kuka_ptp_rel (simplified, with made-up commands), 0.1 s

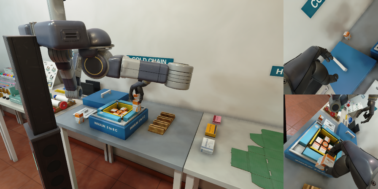R joints 46 82 -99 100 111 -61 -60, 383 -77 194, 0 0 -100, -26 97 0, 33, tips 15 23 124, 23 71 126, 6 71 125, -10 42 56, -22 42 51. L joints 53 27 -8 119 32 -114 -23, 383 389 252, 0 0 -100, -100 0 0, 48, tips 15 -15 124, 23 -78 125, 6 -78 125, -10 -40 66, -21 -39 60. Torso joints 706. Base. Camera -213 -775 589, 63 69 -36, 74 -68 0

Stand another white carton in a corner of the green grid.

R: PTP_REL {A1 -4.07, A2 0.42, A3 0.16, A4 -1.40, A5 -0.22, A6 1.23, A7 2.09}
R: GRIP(18.5)
L: PTP_REL {A1 -0.02, A2 0.25, A3 0.04, A4 0.01, A5 0.10, A6 -0.22, A7 0.15}
L: GRIP(48.4)
SET_torso({t1 -1.3})
